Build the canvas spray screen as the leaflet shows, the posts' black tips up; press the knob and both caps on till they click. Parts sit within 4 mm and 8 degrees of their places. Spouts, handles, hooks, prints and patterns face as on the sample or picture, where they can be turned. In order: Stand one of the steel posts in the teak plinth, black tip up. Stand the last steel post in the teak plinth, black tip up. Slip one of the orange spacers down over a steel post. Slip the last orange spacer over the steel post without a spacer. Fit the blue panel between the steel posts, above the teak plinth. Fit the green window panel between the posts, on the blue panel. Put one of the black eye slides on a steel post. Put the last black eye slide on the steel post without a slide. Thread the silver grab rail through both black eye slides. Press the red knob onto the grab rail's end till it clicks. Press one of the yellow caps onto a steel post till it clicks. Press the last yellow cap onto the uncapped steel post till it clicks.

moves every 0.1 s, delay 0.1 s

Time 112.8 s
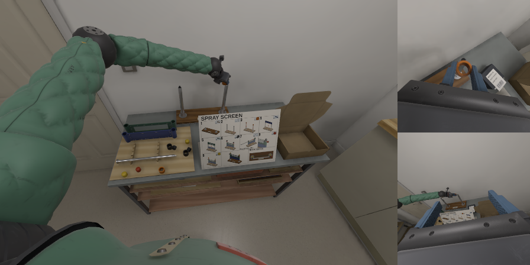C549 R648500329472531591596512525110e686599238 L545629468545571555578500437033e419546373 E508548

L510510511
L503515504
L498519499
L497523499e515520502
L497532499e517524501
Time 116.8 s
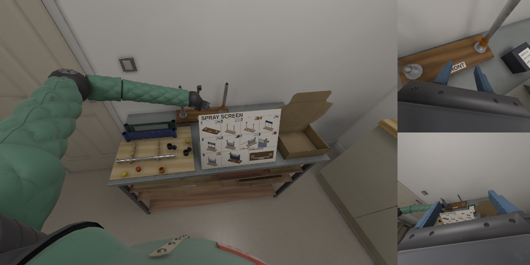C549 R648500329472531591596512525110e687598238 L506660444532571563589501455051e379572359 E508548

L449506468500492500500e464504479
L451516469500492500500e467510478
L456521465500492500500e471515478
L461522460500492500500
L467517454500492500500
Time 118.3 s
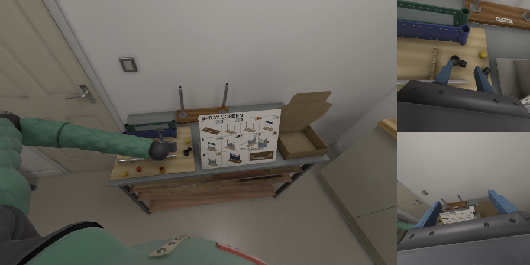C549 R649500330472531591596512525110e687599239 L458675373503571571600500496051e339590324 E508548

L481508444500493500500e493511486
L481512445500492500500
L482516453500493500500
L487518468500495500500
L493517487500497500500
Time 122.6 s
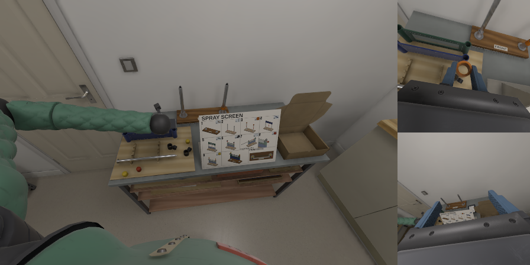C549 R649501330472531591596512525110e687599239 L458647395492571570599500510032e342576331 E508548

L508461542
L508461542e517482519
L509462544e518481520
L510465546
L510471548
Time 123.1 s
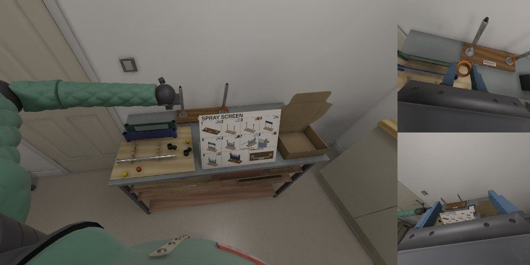C549 R649500330472531591596512525110e687599239 L464626420493571570599500510032e351565341 E508548

L510476551
L511485552
L510494553
L510508549e531504522
L508520542
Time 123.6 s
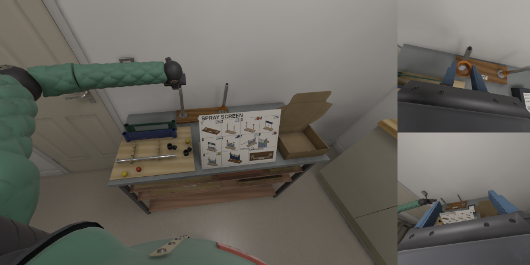C549 R649500330472531591596512525110e687599239 L470618447492571570599500510032e363563351 E508548

L505523525
L501520508
L498512499
hold
hold
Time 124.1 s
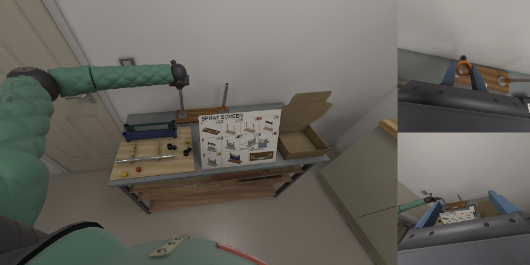C549 R648501329472531591596512525110e687599238 L472628455493571570599500510032e367567353 E508548

hold
L499501508
L497503516
L496505523
L495506524
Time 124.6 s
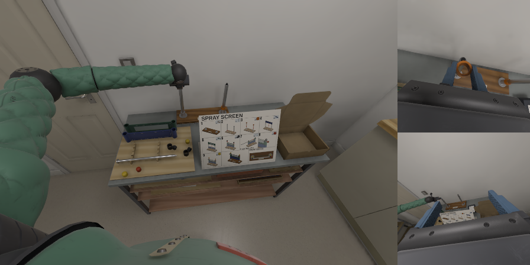C549 R649501329472531591596512525110e687599239 L471629460492571570599500510032e370568355 E508548

L497510517
L498514507500500500500
L498518500
L498522499
L499531498e511515504
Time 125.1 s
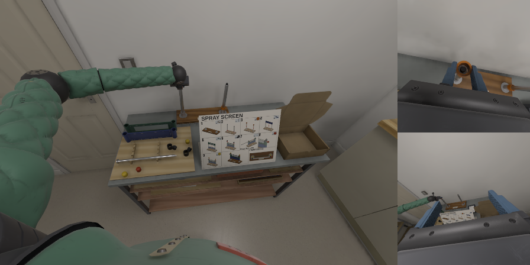C549 R648501329472531591596512525110e687599238 L470635466492571570599500510032e372571356 E508548

L500539498e514519505
L499542499e515521505
L499543499
L498544499
L498542499
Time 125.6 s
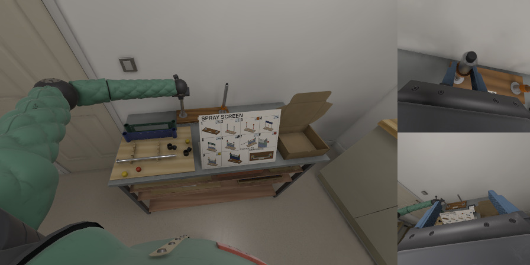C549 R648500329472531591596512525110e687599238 L470657466492571570599501510032e376581356 E508548

L499542498500500499500
L499543498
L499540499
L499534499
L499527499
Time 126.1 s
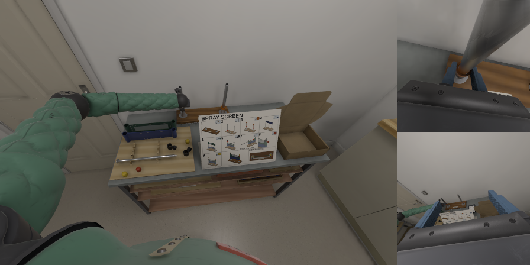C549 R648500329472531591596512525110e687599238 L470677466493571570599500510032e380591356 E508548

L499517501500500500518
L498508501
L499502499
hold
L499498499
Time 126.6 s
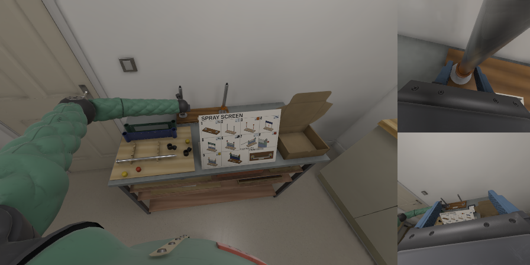C549 R648500329472531591596512525110e687599238 L470686466493571570599500510050e383595355 E508548

hold
hold
L500495494
L500491488
L501484480e495493500
L501480473
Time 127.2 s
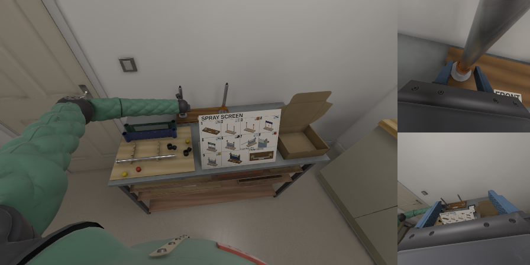C549 R648500329472531591596512525110e687599238 L471684463493571570599500510050e381595355 E508548

L500479470497496497500
L497482471494490493480
L493482473492487490500
L488484474492486489500
L482486476491485489500
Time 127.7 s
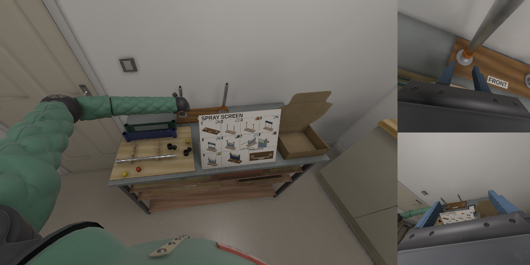C549 R648500329472531591596512525110e687599238 L469674450491577563597492524032e373591352 E508548

L480487477491484489500
L478487479491485489500
L476489479491485489500
L475489480491485490500
L475489480491485489500e484496489
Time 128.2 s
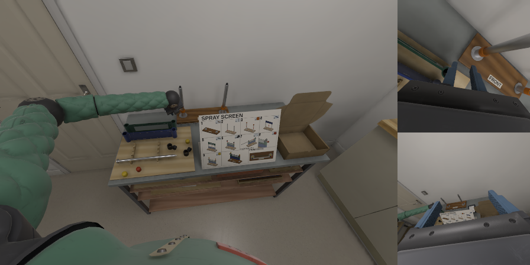C549 R648500329472531591596512525110e687599239 L459668439492588547584480551030e362589345 E508548

L475490482491485489500e483495488
L476490482491485489500
L474492482491485489500
L473492482491485489500
L473494482491485489500
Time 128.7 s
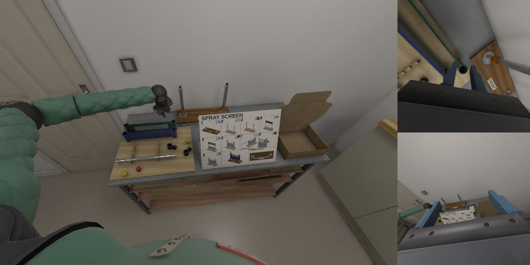C549 R649500330472531591596512525110e687599239 L447664430499595532563475574030e350586336 E508548

L474494482491485489500
L473497483491485489500
L473498484492485489500
L473502483491485489500
L474503483491485489500
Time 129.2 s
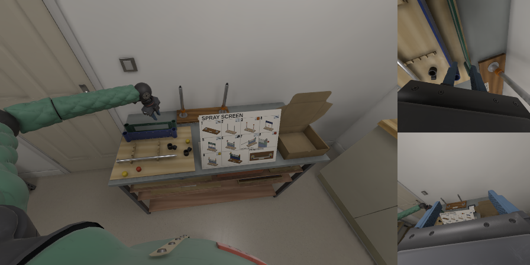C549 R649500330472531591596512525110e687599239 L434663422511598519536479591030e340585325 E508548

L474506483491485489500
L475508483491485489500e487498483
L477511484491485489500
L479515485491485489500
L486519488492486490500
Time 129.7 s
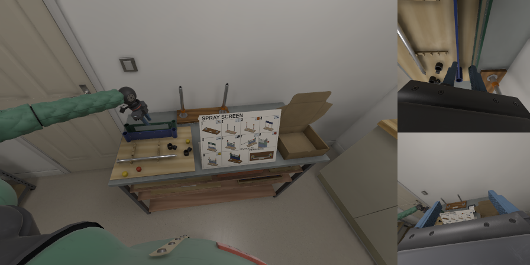C549 R649500330472531591596512525110e687599239 L422667414526596508507490599030e331583314 E508548

L490522491492486490500
L498520495495490493500
L500516497497495496500
L502508499
L501502499
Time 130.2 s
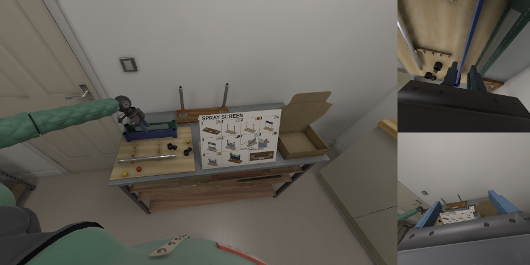C549 R649500330472531591596512525110e688599239 L419677411537593504489500599030e329587310 E508548

hold
hold
L500506499
L502514500
L504523500500499500500
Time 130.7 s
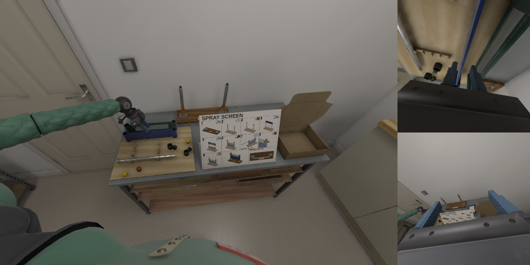C549 R649500330472531591596512525110e687599239 L420679411537593504489500599030e329588310 E508548

L505526500
L505524499
L503517499
L501509499e506504507
hold
